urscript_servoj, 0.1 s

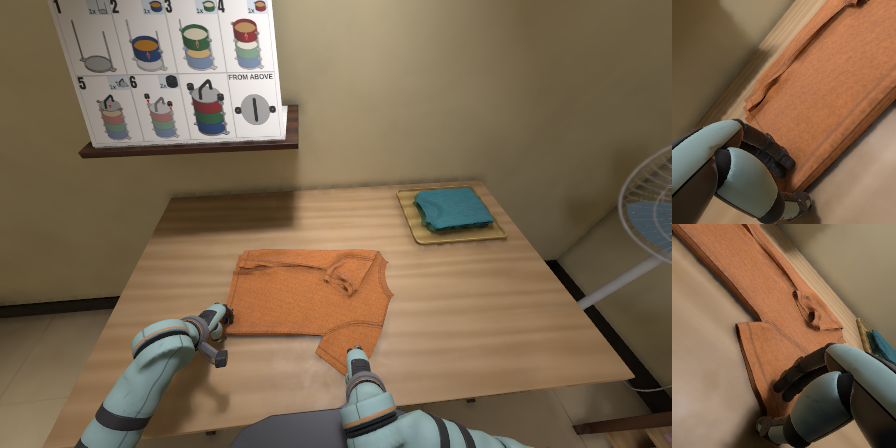R joints 6 22 -65 129 15 -121 111, 249 -60 793, 1 0 -100, 99 -11 1, 27, tips 13 20 105, 18 59 105, 4 59 105. L joints -5 26 -15 124 35 -84 44, 367 228 794, 0 -1 -100, -99 11 0, 25, tips 13 -20 104, 18 -58 105, 3 -58 105. Torso joints 277. Base. Head -5 42. Camera 120 -7 1404, 68 -7 -73, -9 -100 1
servoj([0.1055, 0.3787, -1.1377, 2.2454, 0.2558, -2.1129, 1.9359]) # right
rq_move(170) # right
set_thumb([0.013, 0.020, 0.105]) # right
set_index([0.018, 0.059, 0.105]) # right
set_middle([0.004, 0.059, 0.105]) # right
servoj([-0.0879, 0.4453, -0.2622, 2.1702, 0.6034, -1.4579, 0.7660]) # left
rq_move(175) # left
set_thumb([0.013, -0.020, 0.104]) # left
set_index([0.018, -0.058, 0.105]) # left
set_middle([0.003, -0.058, 0.105]) # left
set_torso([0.277])
set_base([0.000, 0.000, 0.0000])
set_head([-0.0883, 0.7333])

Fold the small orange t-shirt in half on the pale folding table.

servoj([0.1085, 0.3782, -1.1328, 2.2408, 0.2624, -2.1085, 1.9330]) # right
rq_move(194) # right
set_thumb([0.013, 0.023, 0.105]) # right
set_index([0.018, 0.054, 0.105]) # right
set_middle([0.004, 0.055, 0.105]) # right
servoj([-0.0797, 0.4441, -0.2622, 2.1598, 0.6064, -1.4587, 0.7649]) # left
rq_move(197) # left
set_thumb([0.013, -0.024, 0.104]) # left
set_index([0.018, -0.053, 0.105]) # left
set_middle([0.003, -0.054, 0.105]) # left
